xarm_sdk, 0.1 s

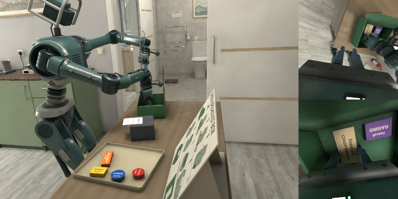R 514 7 18, 17 0 -99, 0 -100 0, 53. L 486 190 183, -1 -34 -94, 0 -94 34, 24. Base. Camera 556 -1370 522, -4 95 -31, 100 2 -6
right.set_servo_cartesian([514.4, 6.6, 18.3, -179.8, -9.7, 0.2])
right.set_gripper_position(411)
left.set_servo_cartesian([485.9, 190.4, 183.1, 159.8, 0.7, -0.1])
left.set_gripper_position(185)
base.move(0.0, 0.0, 0.0)

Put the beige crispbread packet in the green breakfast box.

right.set_servo_cartesian([514.5, 6.8, 18.3, -180.1, -9.3, -0.3])
right.set_gripper_position(496)
left.set_servo_cartesian([486.1, 190.6, 183.1, 159.8, 0.7, 0.0])
base.move(0.0, -0.1, 0.0)
